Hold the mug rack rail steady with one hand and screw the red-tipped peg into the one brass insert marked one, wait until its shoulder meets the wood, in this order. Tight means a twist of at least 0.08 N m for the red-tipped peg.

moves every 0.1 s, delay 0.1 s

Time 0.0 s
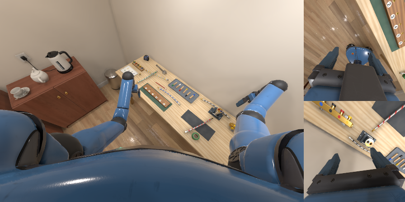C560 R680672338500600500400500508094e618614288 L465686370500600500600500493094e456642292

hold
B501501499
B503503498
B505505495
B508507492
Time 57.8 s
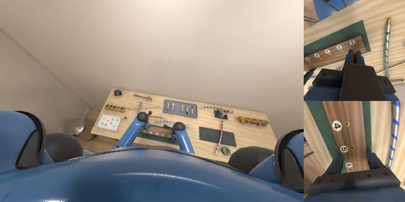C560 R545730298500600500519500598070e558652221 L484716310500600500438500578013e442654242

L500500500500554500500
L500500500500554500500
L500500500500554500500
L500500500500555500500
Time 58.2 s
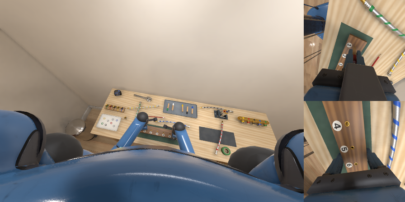C560 R545730298500600500519500598070e558652221 L484716310500600500515500599013e442654242

L501500500500555500500
L501500500500555500500
L500500500500554500500
L500500500500554500500
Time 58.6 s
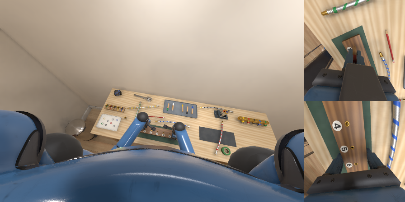C560 R545730298500600500519500598070e558652221 L484716309500600500583500555013e442654242

L501500500499555500500
L501500500500555500500
L500500500500555500500
L500500500499554500500
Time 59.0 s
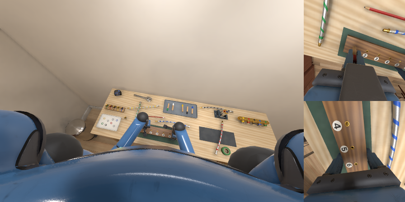C560 R545730298500600500519500598070e558652221 L484716309500600500597500474013e442654242

L501500501499554500500
L501500500500555500500
L501500500500555500500
L501500500499554500500
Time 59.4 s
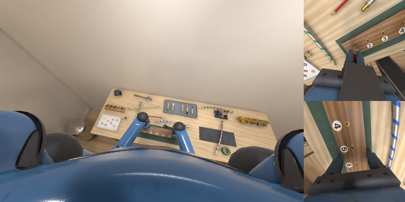C559 R545726302500600500520500598070e557648225 L484712314500600500546500411013e441650247

L501500500499555500500
L501500500500555500500
L501500500500555500500
L501500500499555500500
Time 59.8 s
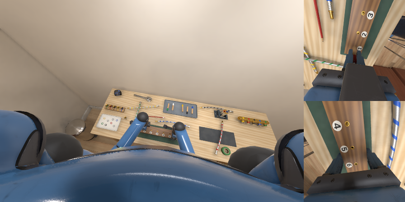C560 R545730298500600500519500598070e558652221 L484716310500600500465500406013e442654242

L501500500499554500500
L501500500500554500500
L501500500500555500500
L501500500499555500500
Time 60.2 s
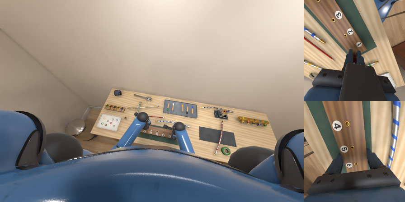C560 R545730298500600500519500598070e558652221 L484716310500600500407500463013e442654242

L501500500499555500500
L501500500500551500515
L500500500500534500511
L500500500499515500500
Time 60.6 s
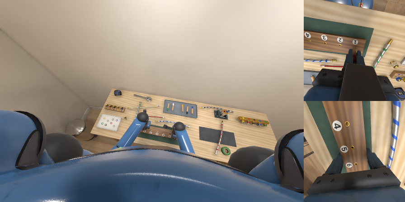C560 R545730298500600500519500598070e558652221 L484716310500600500405500532013e442654242

L501500500499505500500
hold
L500500501
hold
hold
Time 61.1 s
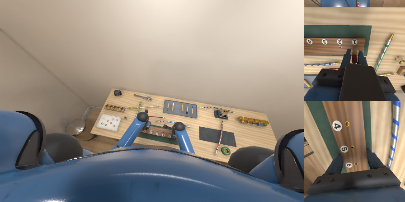C560 R545730298500600500519500598070e558652221 L484717310500600499407500536024e442654243

hold
L500500500500477500500
L500500500500453500500
L500500500500446500500
L500500500500446500500
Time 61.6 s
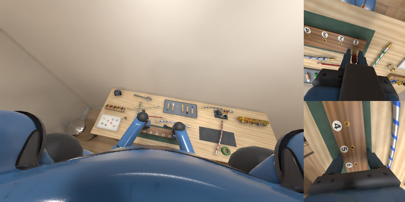C560 R545730298500600500519500598070e558652221 L484717310500600500400500492024e442654242

L500500500500445501500
L500500501500445501500
L501500501500445500500
L500500500500446500500
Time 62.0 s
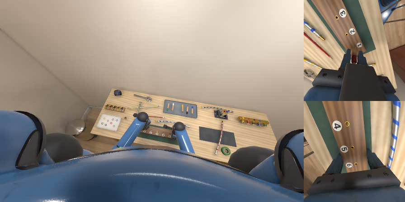C559 R545726302500600500520500598070e557648225 L484712314500600500439500421024e441650247

L500500500500446500500
L500500500500445500500
L500500500500445500500
L500500501500446500500
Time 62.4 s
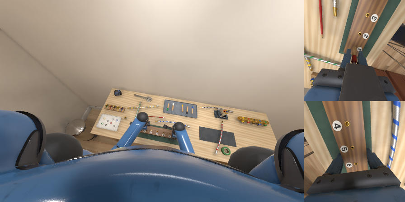C560 R545730298500600500519500598070e558652221 L484717309500600500529500404024e442654242

L500499501500446500500
L500499500500445500500
L500500500499445500500
L501500500499446500500
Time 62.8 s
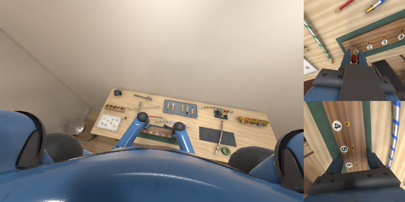C560 R545730298500600500519500598070e558652221 L484716309500600500585500448024e442654242

L501500501500446500500
L500500501500445501500
L500500500500445500500
L500500500500445500500
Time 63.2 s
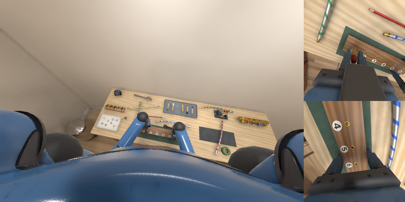C560 R545730298500600500519500598070e558652221 L484716310500600500596500528024e442654242

L500500500500445500500
L500500500500446500500
L500500500500446500500
L500500501500445500500
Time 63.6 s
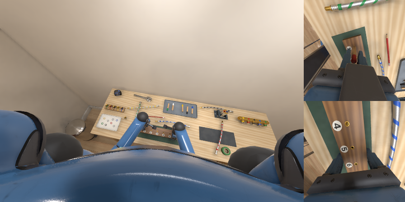C559 R545726302500600500520500598070e557648225 L484712314500600500544500590024e441650247

L500500501500445500500
L500500500500446500500
L500500500500446500500
L501500500500449500483
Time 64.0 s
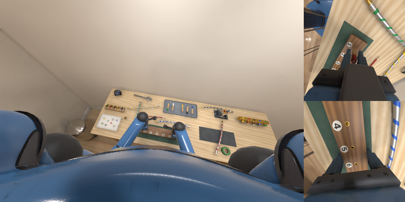C560 R545730298500600500519500598070e558652221 L484716310500600500463500593024e442654242

L501500500500466501500
L500500501500485501500
L500500501500495500500
hold
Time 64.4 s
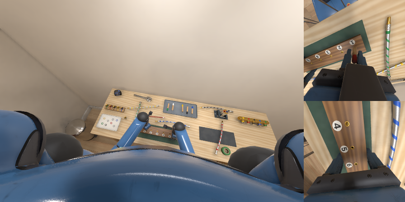C559 R545726302500600500520500598070e557648225 L484712314500600500428500569013e441650247

L500500500
hold
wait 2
L500500500500521500500
L500500500500543500500
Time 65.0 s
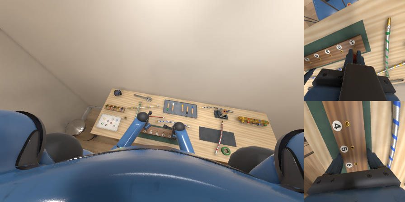C560 R545730298500600500519500598070e558652221 L484716310500600500430500571013e442654242

L500500500500551500500
L500500500499551500500
L500500500499551500500
L500500500500551499500
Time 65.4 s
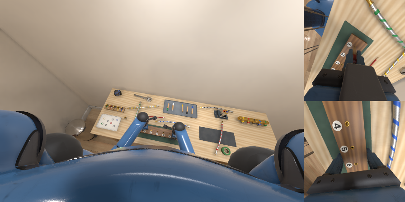C560 R545730298500600500519500598070e558652221 L484716310500600500499500600013e442654242

L500500500500551500500
L500500501499551500500
L500500501499551500500
L500500500500551500500
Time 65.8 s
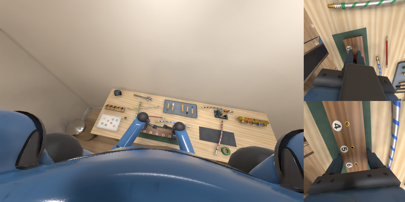C560 R545730298500600500519500598070e558652222 L484716310500600500570500571013e442654242

L500500500499551500500
L500500500499551500500
L500500500500551500500
L501500500499551500500
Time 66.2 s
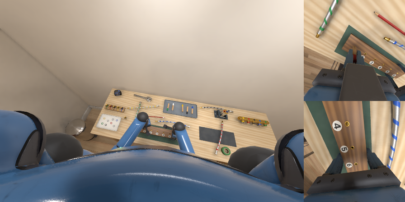C560 R545730298500600500519500598070e558652221 L484717310500600500600500502013e442654242

L501500500499551500500
L501500500499551500500
L501500500499551500500
L501500500500551500500
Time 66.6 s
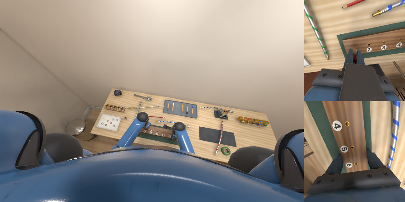C560 R545730298500600500519500598070e558652221 L484717310500600500572500431013e442654242

L501500500500551500500
L501500500499551500500
L501500500499551500500
L501500500500551500500
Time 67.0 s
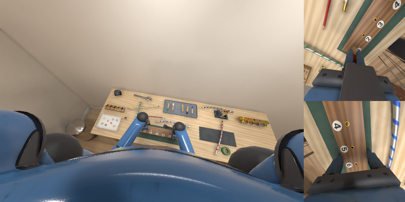C560 R545730298500600500519500598070e558652221 L484717310500600500503500400013e442654242

L501500500500551500500
L501500500500551500500
L501500500500551500500
L501500499500551500500
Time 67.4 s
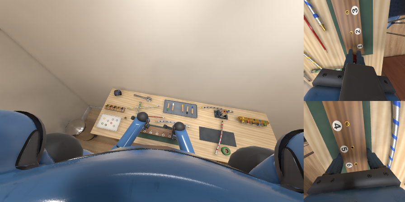C560 R545730298500600500519500598070e558652221 L484717310500600500432500427013e442654242

L501500499500551500500
L501500499499551500500
L501500500499551500500
L501500500500548500515
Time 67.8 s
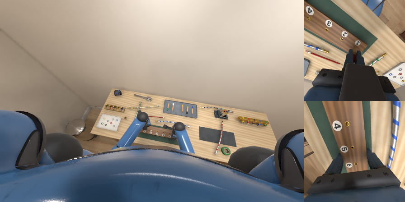C560 R545730298500600500519500598070e558652221 L484717310500600500400500496013e442654242

L501500500500532500511
L500500500499514500500
L500500500499505500500
L501500500500501500500
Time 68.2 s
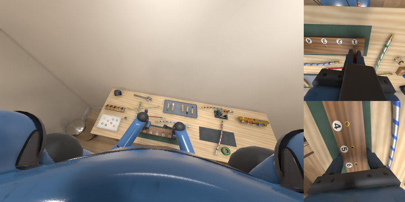C560 R545730298500600500519500598070e558652221 L484717310500600499407500536021e442654242

L501500500
hold
hold
hold
L500500501500477500500
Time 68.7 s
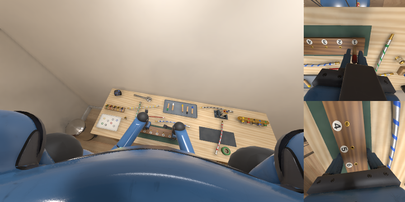C559 R545726302500600500520500598070e557648225 L484712314500600500407500537024e441650247

L500500500500454500500
L500500500500446500500
L500500500500445500500
L500500501500445500500
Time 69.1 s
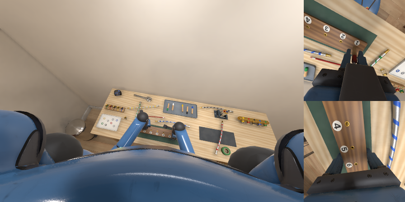C560 R545730298500600500519500598070e558652221 L484717309500600500404500472024e442654242

L500500501500446500500
L500500500500446500500
L500500500500445501500
L501500500500445501500
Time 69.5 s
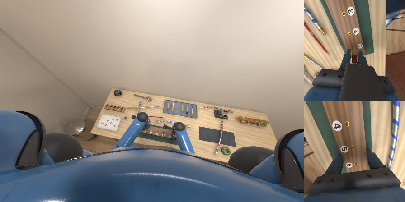C560 R545730298500600500519500598070e558652221 L484717309500600500457500410024e442654242

L501500501500446500500
L500500501500446500500
L500500500500445500500
L500500500500445500500
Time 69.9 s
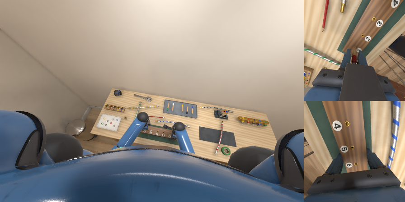C560 R545730298500600500519500598070e558652221 L484717310500600500538500407024e442654242

L500500500500445500500
L500499501500445500500
L500499500500445500500
L500500500500446500500
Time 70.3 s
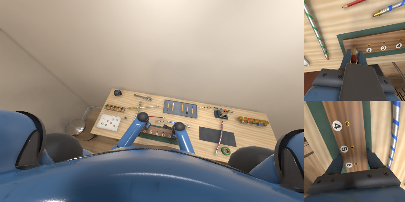C560 R545730298500600500519500598070e558652221 L484717310500600500594500466024e442654242

L500501500500446500500
L500500501500445500500
L500500501500445500500
L500500500500446500500
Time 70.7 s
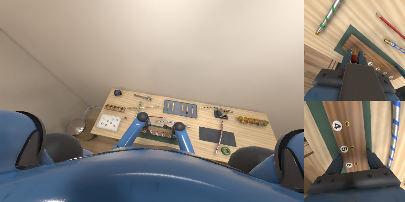C560 R545730298500600500519500598070e558652221 L484717310500600500588500547024e442654242

L500500500500446500500
L500500500500445500500
L501500500500445500500
L501500500500446500500
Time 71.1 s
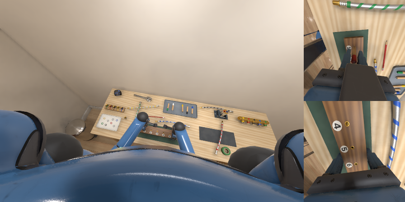C560 R545730298500600500519500598070e558652221 L484717310500600500524500597024e442654242

L500500501500446500500
L500500501500445500500
L500500500500449500483
L500500500500466500500
